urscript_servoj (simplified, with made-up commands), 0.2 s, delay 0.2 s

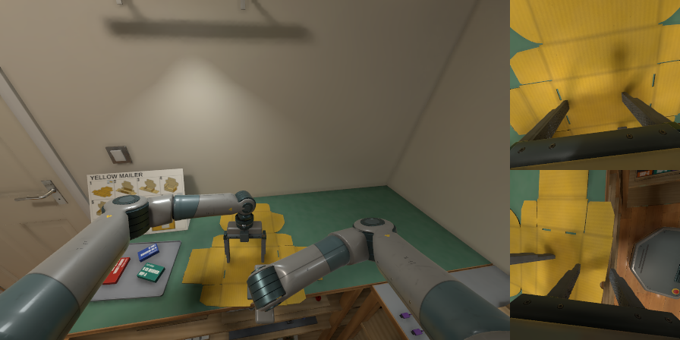R joints 65 19 -102 131 -138 99 23, 418 -32 14, 32 -1 -95, -95 0 -32, 70. L joints 75 17 -96 87 -92 83 -110, 551 27 17, -21 0 -98, -1 -100 0, 128. Torso joints 796. Base. Camera 142 -2 685, 86 -2 -52, -2 -100 0
right: servoj([1.1381, 0.3333, -1.7808, 2.2834, -2.4106, 1.7222, 0.3955])
right: rq_move(116)
left: servoj([1.3158, 0.2911, -1.6808, 1.5247, -1.6123, 1.4469, -1.9120])
left: rq_move(1)
set_torso([0.796])
set_base([0.000, 0.000, 0.0000])

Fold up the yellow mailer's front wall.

right: servoj([1.1710, 0.3447, -1.7497, 2.2690, -2.3694, 1.7045, 0.3579])
left: servoj([1.2998, 0.2869, -1.6865, 1.5042, -1.6161, 1.4361, -1.9281])
left: rq_move(0)
set_torso([0.795])
set_base([0.000, 0.000, -0.0001])
